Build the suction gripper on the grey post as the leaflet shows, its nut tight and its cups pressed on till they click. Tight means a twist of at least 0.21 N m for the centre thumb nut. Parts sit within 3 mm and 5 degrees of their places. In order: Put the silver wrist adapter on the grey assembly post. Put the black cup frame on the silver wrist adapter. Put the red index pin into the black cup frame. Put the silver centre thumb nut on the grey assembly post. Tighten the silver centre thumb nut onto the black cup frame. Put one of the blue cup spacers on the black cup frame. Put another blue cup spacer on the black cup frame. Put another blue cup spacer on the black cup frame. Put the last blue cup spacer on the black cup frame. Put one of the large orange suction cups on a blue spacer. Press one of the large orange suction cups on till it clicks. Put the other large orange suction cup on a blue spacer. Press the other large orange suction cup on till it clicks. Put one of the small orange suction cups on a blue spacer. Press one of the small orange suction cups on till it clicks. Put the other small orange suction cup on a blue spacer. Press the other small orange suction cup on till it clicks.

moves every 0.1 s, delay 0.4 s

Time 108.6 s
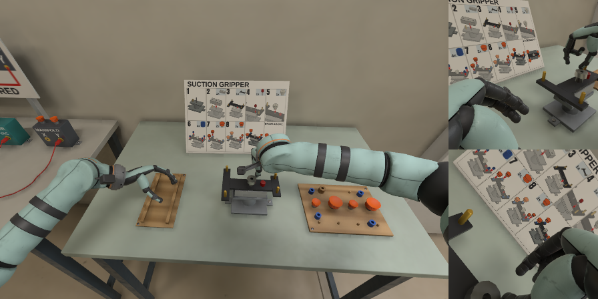C543 R525626358501600504492496600015t513520604i513559605m505537562e593571299 L460622336571565471462500407055t512494605i518427606m503427606e391606261

Rt500497500i500504500
hold
hold
R500499498500497500500
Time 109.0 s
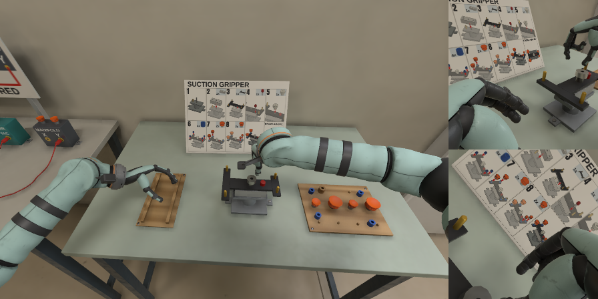C543 R525623358501600503492497600022t513515604i513563605m505537562e593569299 L460622336571565471462500407055t512494605i518427606m503427606e391606261

R499499497500493500500
R498499494500488500500
R497500492499485500500
R498500492499483500500
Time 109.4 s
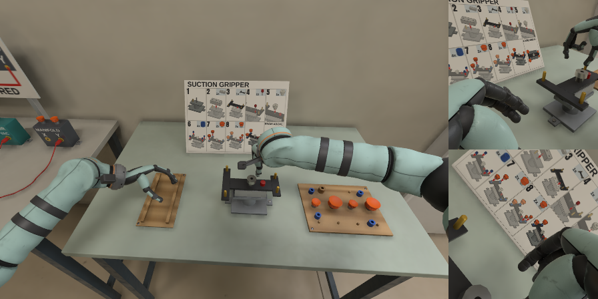C543 R525623358501600503491497600025t513513604i513566605m505537562e593569299 L460622336571565471462500407055t512494605i518427606m503427606e391606261

R498499492499482500500
R497499491499481500500
R497500492499481501500
R497501492499482501500
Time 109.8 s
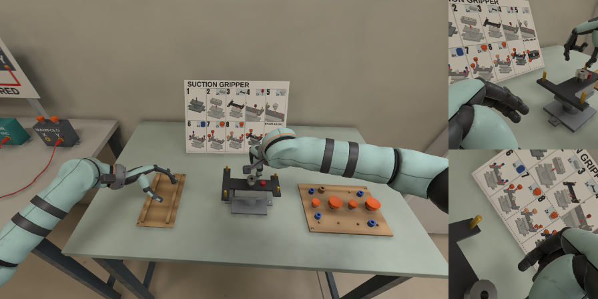C543 R523624356501600502472498596026t513513604i513566605m505537562e596569298 L460622336571565471462500407055t512494605i518427606m503427606e391606261

R497501492499483500500
R499505494499484500500
R500508497499486500500
R500508499500489500500
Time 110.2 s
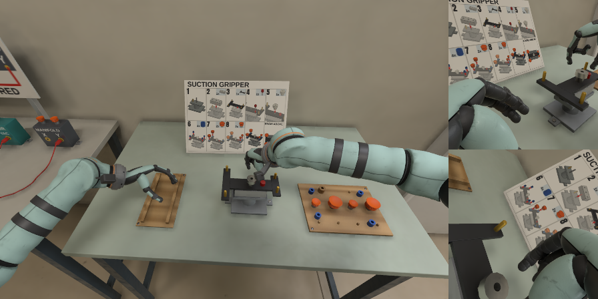C543 R522624353500600502449499586026t513513604i513566605m505537562e599568297 L460622336571565471462500407055t512494605i518427606m503427606e391606261

R500507499500492501500
R501504499500495501500
R501500499
hold
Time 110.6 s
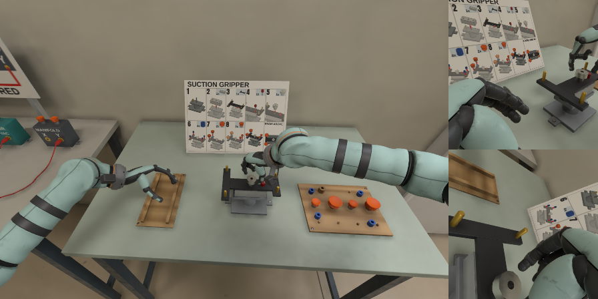C543 R521627351500600500428500570026t513513604i513566605m505537562e599569296 L460622336571565471462500407055t512494605i518427606m503427606e391606261

Rt500503500i500498500
Rt500506500i500495500
hold
Rt500505500i500495500
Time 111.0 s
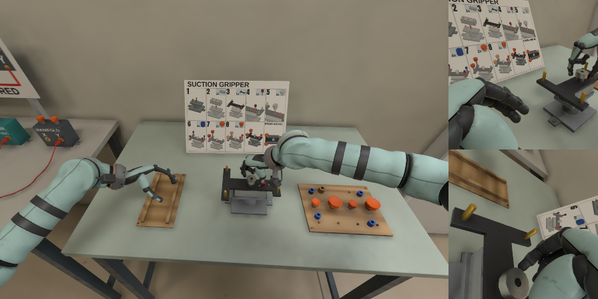C543 R521629351499600500424499565026t513513604i513566605m505537562e599570296 L460622336571565471462500407055t512494605i518427606m503427606e391606261

Rt500504500i500495500
Rt500504500i500495500
Rt500504500i500494500
Rt499500500i500498500
Rt501511497i501488496m500500499
